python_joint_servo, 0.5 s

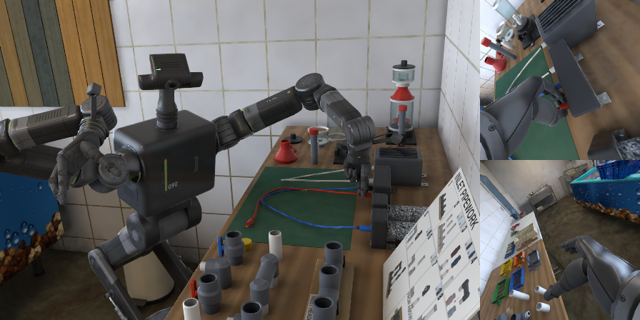R joints 37 117 20 139 -103 102 -19, 363 -413 306, 87 -10 -48, -16 -99 -7, 96, tips 15 -12 123, 21 106 124, 4 106 125, -13 107 122, -28 104 102. L joints 133 42 -128 84 -75 101 -23, 527 352 48, 14 -17 -98, 57 -79 22, 8, tips 15 -33 124, 24 -57 126, 7 -56 126, -10 -42 56, -22 -42 51. Torso joints 170. Base. Camera 1239 -805 669, -69 64 -35, 70 71 -7
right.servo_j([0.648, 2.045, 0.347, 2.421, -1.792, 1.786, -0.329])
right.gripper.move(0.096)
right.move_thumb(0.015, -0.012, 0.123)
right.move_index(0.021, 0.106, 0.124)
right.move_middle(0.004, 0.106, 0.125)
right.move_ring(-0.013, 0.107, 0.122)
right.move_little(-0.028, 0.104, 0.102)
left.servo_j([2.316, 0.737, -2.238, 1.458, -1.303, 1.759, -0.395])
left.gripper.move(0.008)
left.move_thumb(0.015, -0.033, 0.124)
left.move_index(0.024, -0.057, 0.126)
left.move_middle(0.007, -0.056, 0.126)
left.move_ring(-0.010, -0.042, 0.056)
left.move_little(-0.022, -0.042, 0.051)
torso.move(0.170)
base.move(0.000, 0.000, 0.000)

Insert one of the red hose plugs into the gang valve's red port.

right.servo_j([0.642, 2.047, 0.348, 2.420, -1.793, 1.784, -0.327])
left.servo_j([2.310, 0.727, -2.234, 1.429, -1.311, 1.754, -0.412])
left.gripper.move(0.000)
left.move_thumb(0.018, -0.061, 0.114)
left.move_index(0.021, -0.042, 0.120)
left.move_middle(0.006, -0.043, 0.119)
left.move_ring(-0.011, -0.043, 0.056)
left.move_little(-0.021, -0.041, 0.051)
